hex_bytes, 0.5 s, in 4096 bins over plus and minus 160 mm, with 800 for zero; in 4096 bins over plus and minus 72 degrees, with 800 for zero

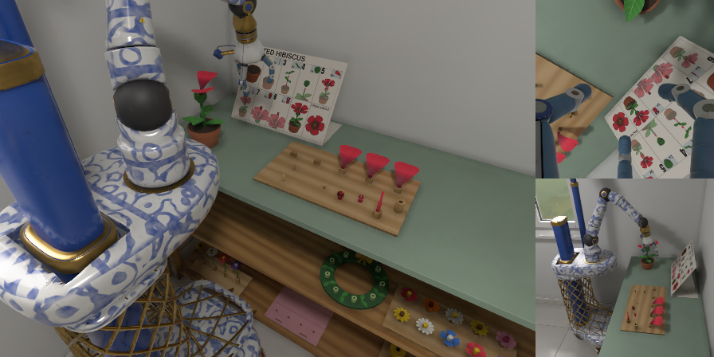R -46 415 1041, 7 96 27, 34 -28 90, 90, tips 0 -53 146, 46 27 147, -46 27 147. Camera 669, 0 61 79, 100 0 0

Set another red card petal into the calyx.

1F46FB9688027E784F5E8800800800800800800800800800
